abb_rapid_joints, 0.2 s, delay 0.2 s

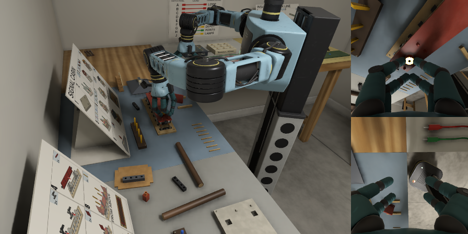R joints 79 58 -79 130 -93 95 44, 364 -178 100, 0 0 -100, -89 -46 0, 57, tips 19 -37 119, 19 36 119, -19 36 119, -19 -36 119. L joints 95 50 -102 111 -82 91 -52, 395 202 68, -22 8 -97, -37 -93 1, 13, tips 18 14 130, 19 -15 130, -19 -6 127, -19 7 127. Torso joints 682. Base. Camera 282 959 588, 8 -81 -58, -99 -13 4
T_ROB_R: MoveAbsJ [79.2,58.3,-78.6,130.2,-93.2,95.3,43.7], vmax, fine, tool0;
T_ROB_R: g_MoveTo 56.7;
T_ROB_R: Set_thumb [18.6,-36.7,118.9];
T_ROB_R: Set_index [18.6,36.2,119.1];
T_ROB_R: Set_middle [-18.6,36.2,119.2];
T_ROB_R: Set_ring [-18.6,-36.2,118.9];
T_ROB_L: MoveAbsJ [94.8,50.5,-102.3,110.6,-81.7,91.4,-52.5], vmax, fine, tool0;
T_ROB_L: g_MoveTo 12.8;
T_ROB_L: Set_thumb [18.4,14.4,130.0];
T_ROB_L: Set_index [18.6,-14.6,130.2];
T_ROB_L: Set_middle [-18.6,-6.3,127.4];
T_ROB_L: Set_ring [-18.6,6.9,127.2];
Set_torso [682.4];
Set_base [0.0,0.0,0.0];

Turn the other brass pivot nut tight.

T_ROB_R: g_MoveTo 56.6;
T_ROB_R: Set_thumb [18.6,-36.2,118.8];
T_ROB_R: Set_index [18.6,36.7,118.8];
T_ROB_R: Set_middle [-18.6,36.6,118.7];
T_ROB_R: Set_ring [-18.6,-36.5,118.7];
T_ROB_L: MoveAbsJ [95.7,49.6,-103.3,116.7,-94.5,93.3,-107.0], vmax, fine, tool0;
T_ROB_L: g_MoveTo 0.0;
T_ROB_L: Set_thumb [19.0,8.8,127.8];
T_ROB_L: Set_index [18.6,-4.7,126.8];
T_ROB_L: Set_middle [-18.6,-3.4,125.9];
T_ROB_L: Set_ring [-18.6,3.9,125.9];
Set_base [0.2,0.0,0.0];
